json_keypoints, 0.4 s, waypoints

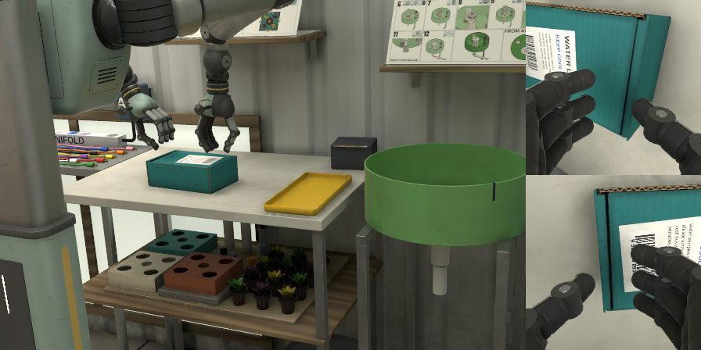R 515 -112 940, 0 6 -100, 3 100 6, 30, tips 0 -24 145, 23 23 147, 0 23 147, -23 23 146. L 532 97 939, -4 -54 -84, 6 84 -54, 29, tips 0 24 145, 23 -23 147, 0 -22 147, -23 -24 147. Base. Camera -1054 -1047 1371, 86 44 -28, 44 -90 -6
{"right": {"points": [514.8, -119.0, 1059.5, 513.8, -136.3, 938.2, 515.5, -86.9, 941.2], "thumb": [0.0, -24.4, 144.6], "index": [23.0, 22.9, 146.8], "middle": [0.0, 22.8, 146.5], "ring": [-23.0, 23.5, 146.2]}, "left": {"points": [536.9, 161.3, 1040.3, 533.3, 117.6, 925.9, 530.5, 76.2, 952.3], "thumb": [0.0, 24.3, 144.7], "index": [23.0, -23.2, 146.6], "middle": [0.0, -22.5, 146.9], "ring": [-23.0, -23.6, 146.6]}, "base": [0.0, 0.0, 0.000]}

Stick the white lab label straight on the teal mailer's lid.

{"right": {"points": [515.5, -101.0, 1051.0, 514.3, -136.5, 933.5, 515.3, -85.6, 929.2], "thumb": [0.0, -24.5, 144.5], "index": [23.0, 23.5, 146.7], "middle": [0.0, 23.8, 146.3], "ring": [-23.0, 23.6, 146.1]}, "left": {"points": [540.4, 215.2, 990.6, 533.4, 127.1, 905.7, 531.7, 100.8, 947.6], "thumb": [0.0, 24.9, 145.3], "index": [23.0, -23.3, 146.5], "middle": [0.0, -22.3, 146.8], "ring": [-23.0, -23.7, 146.7]}, "base": [0.2, -0.1, 0.000]}
